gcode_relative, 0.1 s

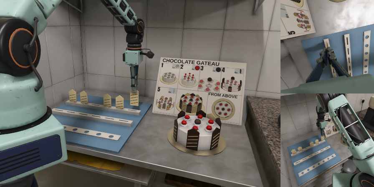R 560 273 944, 1 0 -100, -81 -59 -1, 3. Base. Camera -16 -477 1251, 60 73 -33, 78 -63 2

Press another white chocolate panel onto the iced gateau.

G91 G1 X5.8 Y-23.0 Z10.0 A0.3 B-0.3 C4.4 S0.0
